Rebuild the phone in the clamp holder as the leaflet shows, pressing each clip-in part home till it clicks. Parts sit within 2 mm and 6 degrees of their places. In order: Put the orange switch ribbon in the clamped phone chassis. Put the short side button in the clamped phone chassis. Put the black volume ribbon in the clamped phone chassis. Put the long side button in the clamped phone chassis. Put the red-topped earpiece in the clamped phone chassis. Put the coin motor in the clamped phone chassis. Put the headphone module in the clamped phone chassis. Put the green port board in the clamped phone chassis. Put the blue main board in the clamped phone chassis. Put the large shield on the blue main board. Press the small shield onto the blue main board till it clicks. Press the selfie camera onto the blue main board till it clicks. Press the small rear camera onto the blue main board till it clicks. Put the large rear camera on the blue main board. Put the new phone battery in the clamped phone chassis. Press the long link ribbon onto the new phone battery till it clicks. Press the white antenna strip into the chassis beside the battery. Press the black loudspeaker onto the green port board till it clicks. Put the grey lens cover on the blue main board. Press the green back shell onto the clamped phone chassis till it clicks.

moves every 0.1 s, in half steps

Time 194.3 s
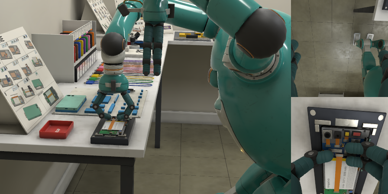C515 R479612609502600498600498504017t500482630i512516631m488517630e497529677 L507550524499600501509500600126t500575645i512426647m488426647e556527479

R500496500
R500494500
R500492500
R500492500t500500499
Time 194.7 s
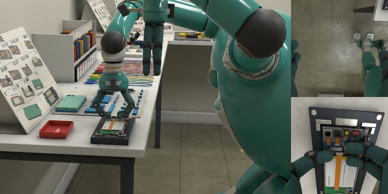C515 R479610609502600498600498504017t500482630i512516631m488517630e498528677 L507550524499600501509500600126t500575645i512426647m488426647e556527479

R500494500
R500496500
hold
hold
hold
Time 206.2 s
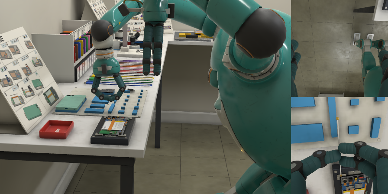C515 R474606638514599499599486492000t500493629i512506631m488506631e503526699 L507549524499600500509500600126t500575645i512426647m488426647e556526479

R494502392498500486500
R494502392499500485500
R494500392499500483500
R495502394497500484500
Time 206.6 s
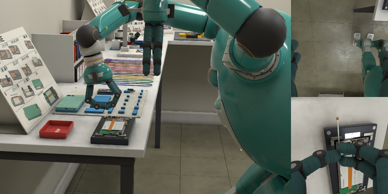C515 R472606614527596498596473493000t500493629i512506631m488506631e496533676 L507550524499600500509500600126t500575645i512426647m488426647e556526479

R496506411499502487500
R496508431498502492500
R496512453499500494500
R498516472
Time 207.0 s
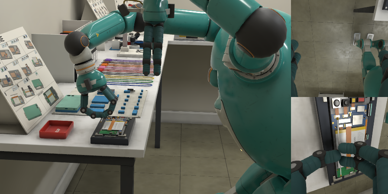C515 R472608599535594497593465492000t500493629i512506631m488506631e496540657 L507549524499600500509500600126t500575645i512426647m488426647e556526479

R499514487
R499510498498500501500
hold
hold
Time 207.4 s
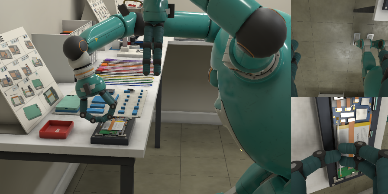C515 R472610597535594497593465493000t500493629i512506631m488506631e497542656 L507549524499600500509500600126t500575645i512426647m488426647e556526479

hold
R500502500
R500506500
R500508500502500499500
R500508500
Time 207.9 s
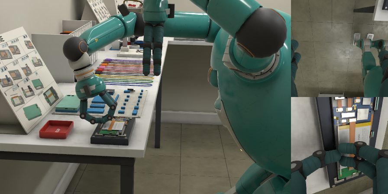C515 R472611597535594497593465493000t500493629i512506631m488506631e497543655 L507549524499600501509500600126t500575645i512426647m488426647e556526479

R500508500
R499508503
R499508503
R500506500
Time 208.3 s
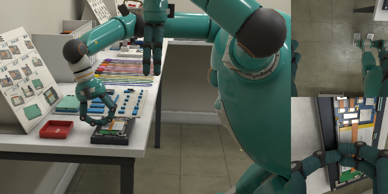C515 R472612597536593497593464492000t500493629i512506631m488506631e497544655 L507550524499600501509500600126t500575645i512426647m488426647e556526479

hold
hold
Rt500501499i500499499m500499499
Rt500500499i500499500m500499500
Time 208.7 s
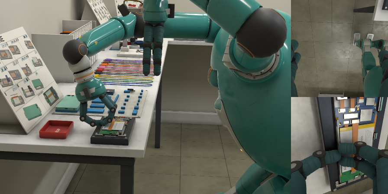C515 R472613597535593497593464492000t500493629i512506631m488506631e497544655 L507549524499600500509500600126t500575645i512426647m488426647e556526479

Rt500498500i500502500m500502500
Rt500497500i500503500m500503500
Rt500496500i500505500m500505500
Rt500494500i500508500m500508500
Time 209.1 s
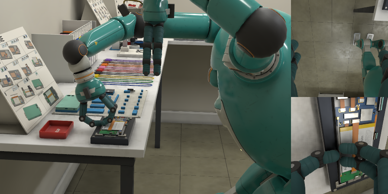C515 R471613597535593497593464492001t500490629i512508630m488508630e497544655 L507550524499600501509500600126t500575645i512426647m488426647e556526479

Rt500495500i500508501m500508501
Rt500496500i500504500m500504500
Ri500501500m500501500
hold
Rt500498501
R500498500
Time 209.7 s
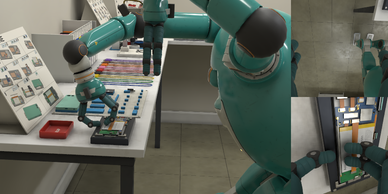C515 R472613597535593497593464492012t500485629i512515630m488515630e497544655 L507550524499600501509500600126t500575645i512426647m488426647e556526479

R500496500
R500496500
R500494500t500501500
R500492500t500501500
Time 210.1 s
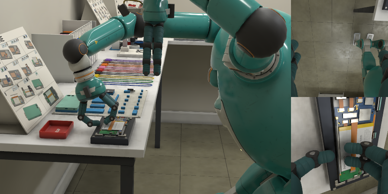C515 R472612597535593497593464492013t500484630i512515630m488515630e497543655 L507550524499600501509500600126t500575645i512426647m488426647e556526479

R500492500
R500494500
hold
hold
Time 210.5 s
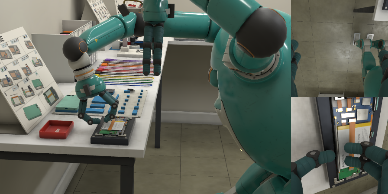C515 R472611597535593497593464492013t500485630i512515630m488515630e497542655 L507550524499600501509500600126t500575645i512426647m488426647e556526479

hold
R507500477499500507500
R514500454501500515500
R518500443501500517500
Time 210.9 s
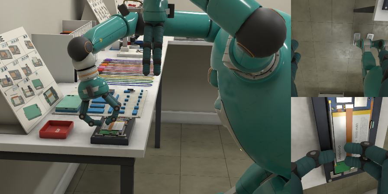C515 R473611591529596498595471492013t500485630i512515630m488515630e497541653 L507549524499600500509500600126t500575645i512426647m488426647e556526479

R517502446501500517500
R509508467501500511500
R504514489
R500514500498500501500
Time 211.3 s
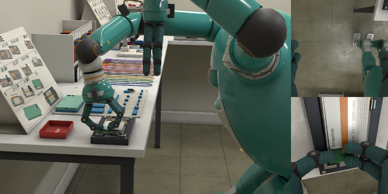C515 R475612585522597498597477492011t500486628i512515630m488515630e499540648 L507549524499600500509500600126t500575645i512426647m488426647e556526479

R500510500
R502510499t500498502
R503508501
R503500501t500497503
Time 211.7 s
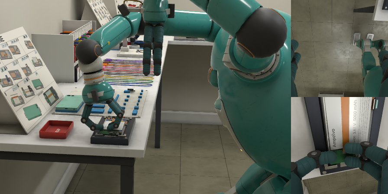C515 R475612585522598498597478492011t500487627i512515630m488515630e499540648 L507550524499600500509500600126t500575645i512426647m488426647e556526479

R503492501t500496503
R503492501t500496503
R500496500
Rt500501500
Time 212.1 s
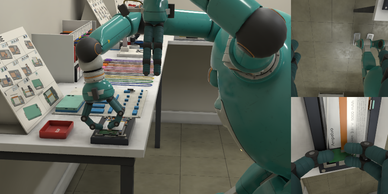C515 R475611585522597498597477492015t500483631i512515630m488515630e499539649 L507550524499600501509500600126t500575645i512426647m488426647e556526479

hold
Rt500502499
R498500510501500497500
R490498531499500489500
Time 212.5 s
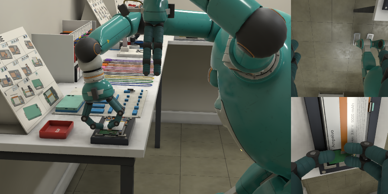C515 R475611586524597498597476493013t500485630i512515630m488515630e499540649 L507549524499600501509500600126t500575645i512426647m488426647e556526479

R484498550499500483500
R482498557500500482500
R487498548499500485500
R494498525
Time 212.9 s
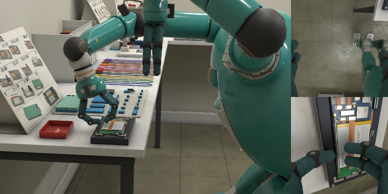C515 R472611597535593497593464493013t500485630i512515630m488515630e497543655 L507550524499600501509500600126t500575645i512426647m488426647e556526479

hold
hold
R506500475502500508500
R513500452502500514500
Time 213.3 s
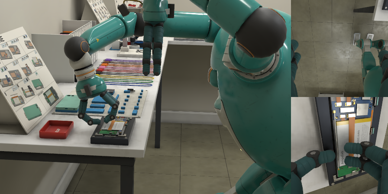C515 R472611594532595498594468493013t500485630i512515630m488515630e497542655 L507549524499600500509500600126t500575645i512426647m488426647e556526479

R519502442501500517500e512480468
R517504448500500518500e509480467
R510510469
R504516489500500504500
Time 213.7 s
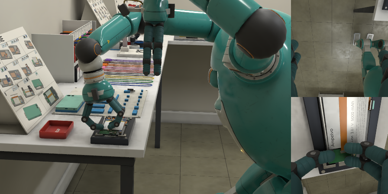C515 R475612585523597498597477492012t500486629i512515630m488515630e499539648 L507549524499600501509499600126t500575645i512426647m488426647e556527479

R500516500
R500516500
R503514501t500497502
R504510500t500496504
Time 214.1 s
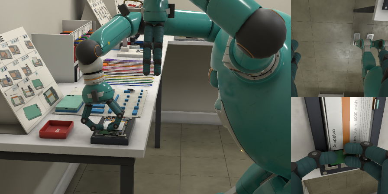C515 R474613585522598498597478492010t500488626i512514630m488515630e499540648 L507549524499600500509500600126t500575645i512426647m488426647e556527479

R503500501t500495505
R503490501
R503490501t500495505
hold
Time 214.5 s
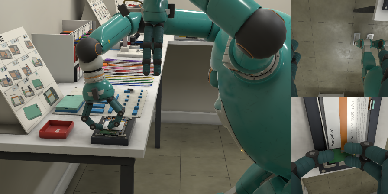C515 R475611585522597498597478492014t500483631i512514630m488515630e499539648 L507550524499600501509500600126t500575645i512426647m488426647e556527479

Rt500500499
hold
Rt500502498
hold
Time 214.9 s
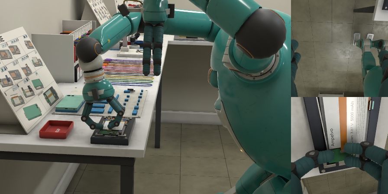C515 R475611585522597498597478492014t500484630i512514630m488515630e499539648 L507549524499600501509500600126t500575645i512426647m488426647e556527479

hold
R500498500
hold
R500496500
R497494504
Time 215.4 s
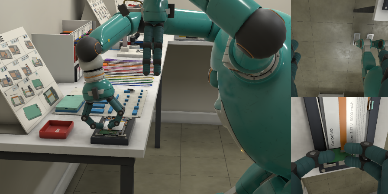C515 R475611585522597498597477492013t500485630i512514630m488515630e499538648 L507549524499600501509500600126t500575645i512426647m488426647e556527479

R494488525501500506500
R491484551501500511500
R489482562500500513500
R490486558501500513500
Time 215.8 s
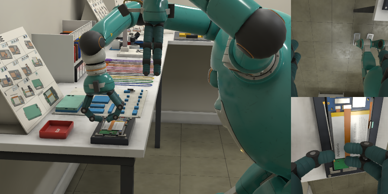C515 R473608594515599498599485492013t500485630i512514630m488515630e497532659 L507549524499600501509499600126t500575645i512426647m488426647e556527479

R494492534502500508500
hold
hold
R500500500
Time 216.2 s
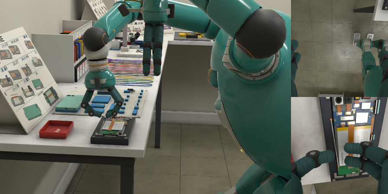C515 R472607598512599499599488492013t500485629i512514630m488515630e497530663 L507550524499600501509499600126t500575645i512426647m488426647e556527479

R503500501
R517502499501500506500
R532504494501500511500
R540504492501500513500
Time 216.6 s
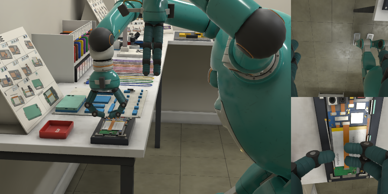C515 R476607598508600499599492492013t500485629i512514630m488515630e498528664 L507550524499600501509500600126t500575645i512426647m488426647e556527479

R537504494501500513500
R522502496500500509500
hold
hold
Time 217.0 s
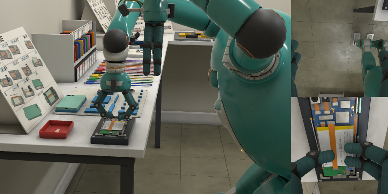C515 R481608597501600500600499492013t500485629i512514630m488515630e499524664 L507549524499600501509500600126t500575645i512426647m488426647e556527479

hold
R486504475500498487500
R475510452500496476500
R471516443498496472500
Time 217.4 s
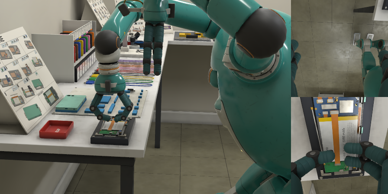C515 R478609592510599500599490494013t500485629i512514630m488515630e498530658 L507549524499600500509500600126t500575645i512426647m488426647e556527479

R474514448499496474500
R486508469499498485500
R496502491498500496500
hold
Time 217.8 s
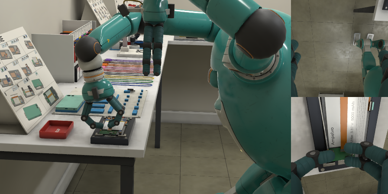C515 R475610585523597499597477495013t500485629i512514630m488515630e499539648 L507550524499600500509500600126t500575645i512426647m488426647e556527479

hold
R498502501
hold
R498504501
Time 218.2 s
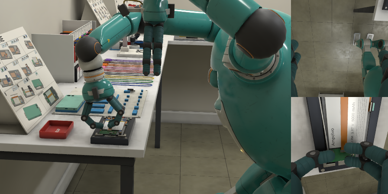C515 R475611585523597499597477495013t500485629i512514630m488515630e499539648 L507550524499600501509500600126t500575645i512426647m488426647e556527479

R500504500
R500504500
hold
hold
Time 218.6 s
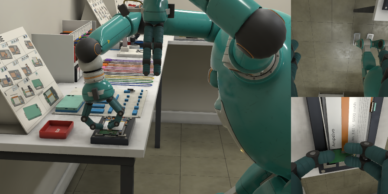C515 R475611585522597499597477495013t500485629i512514630m488515630e499539648 L507550524499600501509500600126t500575645i512426647m488426647e556527479

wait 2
R502500499
R502502499
R500504500
hold
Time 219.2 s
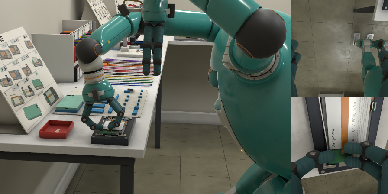C515 R475612585522597499597478495012t500485629i512514630m488515630e499540648 L507550524499600501509500600126t500575645i512426647m488426647e556527479

hold
hold
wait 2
R500502500500502500500
R500502500500504500500
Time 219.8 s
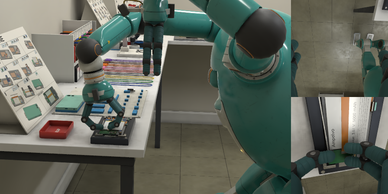C515 R475612585522597499597478495012t500485629i512514630m488515630e499540648 L507550524499600501509500600126t500575645i512426647m488426647e556527479

R500502500500504500500t500500501
R500502500500504500500
Rt500499501
hold
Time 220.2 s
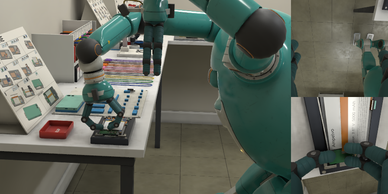C515 R475612585522598498597478492012t500486629i512514630m488515630e499539649 L507550524499600501509500600126t500575645i512426647m488426647e556527479

hold
hold
R502502499500502500500
R501502497500504500500
R499502498501504497500t500498501
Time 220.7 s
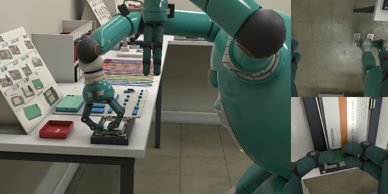C515 R475612585522598498597478491012t500485629i512514630m488515630e499539649 L507549524499600501509500600126t500575645i512426647m488426647e556527479

Rt500498501
R502502499500502500500t500498502
hold
hold
hold
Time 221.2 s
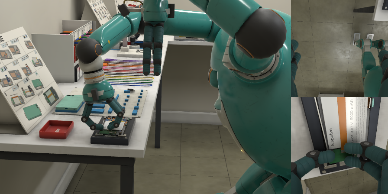C515 R475612585522597498597478489013t500485629i512514630m488515630e499539648 L507549524499600501509500600126t500575645i512426647m488426647e556527479

R499502498500504500500
R499502498500508500500
R499502498500510500500
R499502498499510498500
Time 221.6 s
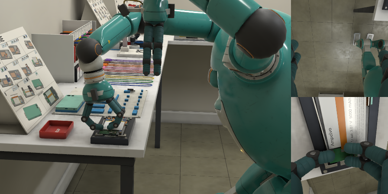C515 R475612584522598497596478484013t500485630i512514630m488515630e499539649 L507549524499600501509500600126t500575645i512426647m488426647e556527479

R501502497499510498500
R501502497500510500500
R499502498500508500500
R499502498500508500500
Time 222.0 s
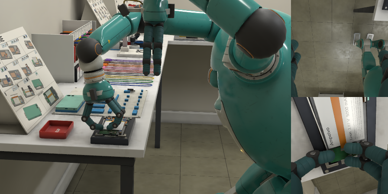C515 R475612584522597495595477478013t500485630i512514630m488515630e499539649 L507549524499600501509500600126t500575645i512426647m488426647e556527479

R499502498500510500500
R499502498500510500500
R499502498500508500500t500499501
R499502498500508500500
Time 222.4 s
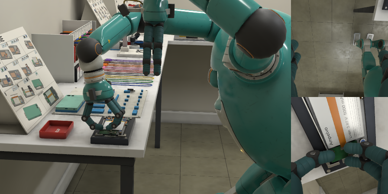C515 R475612584521597494593478471013t500485630i512514630m488515630e498539650 L507549524499600501509500600126t500575645i512426647m488426647e556527479

hold
hold
hold
hold
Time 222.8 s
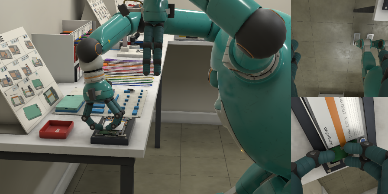C515 R474612584521597493592478469013t500485630i512514630m488515630e498538650 L507549524499600501509500600126t500575645i512426647m488426647e556527479

hold
hold
hold
hold
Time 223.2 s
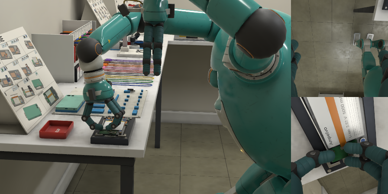C515 R474612584521597493592478469013t500485630i512514630m488515630e498538650 L507549524499600501509500600126t500575645i512426647m488426647e556527479

R502502499
hold
hold
R502500499
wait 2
R500498500
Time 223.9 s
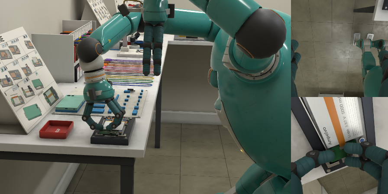C515 R475612583521597493592478469013t500484630i512514630m488515630e498538650 L507550524499600501509500600126t500575645i512426647m488426647e556527479

R500496500t500501500
R500494500
R501492502t500501499
hold
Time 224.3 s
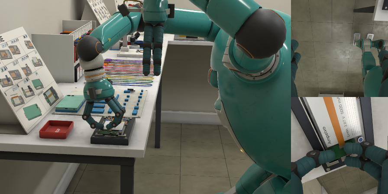C515 R475610583521597493592478469012t500485630i512514630m488515630e498538650 L507550524499600501509500600126t500575645i512426647m488426647e556527479

R500498500
hold
hold
hold
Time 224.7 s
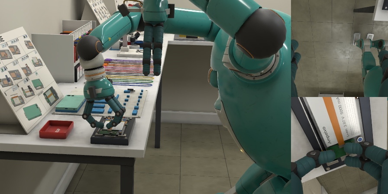C515 R475610583521597493592478469012t500485630i512514630m488515630e498537650 L507550524499600501509500600126t500575645i512426647m488426647e556527479

hold
hold
R500494500t500491500i500508500m500508500
R500490500500502500500t500483500i500517500m500516500
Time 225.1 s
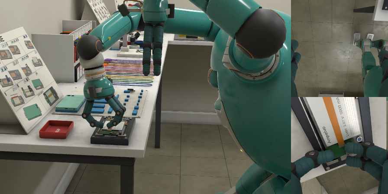C515 R475610583521597493592478469015t500483630i512516630m488516630e499537650 L507550524499600501509500600126t500575645i512426647m488426647e556527479

R498492501500504500500t500484501i500515500
R499496503500506500500
R497498504501512502500m500504500
R495500504501520502500
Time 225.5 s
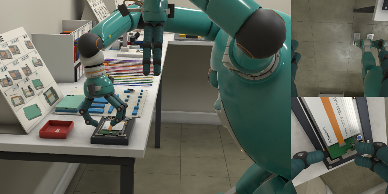C515 R474609584520598492590478462046t500468630i512530630m488530630e498536651 L507550524499600501509500600126t500575645i512426647m488426647e556527479

R494500507501526502500t500500499
R495500509502530504500
R493498510502534504500e501476511
R493500508502534504500e502478508
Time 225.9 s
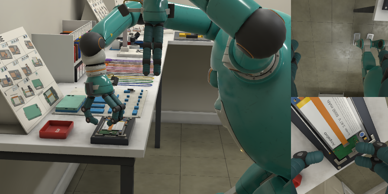C515 R473608586516598489579481442046t500468629i512531630m488531630e498533654 L507550524499600501509500600126t500575645i512426647m488426647e556527479

R493500508504534503500e502484508
R493500510504534503500e501486513
R493498510502534504500
R493500510504534503500
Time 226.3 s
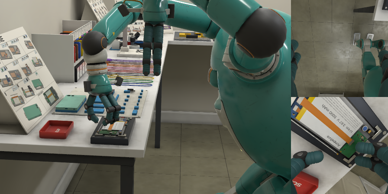C515 R472609587511599488564484425046t500468629i512531630m488531630e499529657 L507550524499600500509500600126t500575645i512426647m488426647e556526479

R493498508504534503500
R494500507504534503500
R493500508504534503500
R493500510504534500500
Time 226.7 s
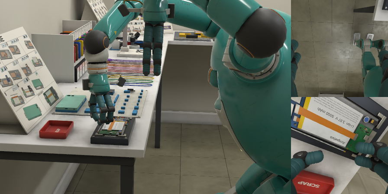C515 R470608589506599489539488409046t500468629i512531630m488531630e499526657 L507550524499600501509500600126t500575645i512426647m488426647e556527479

R495500509504534500500
R494500507504534503500
R493500508504534503500
R493500508504532500500
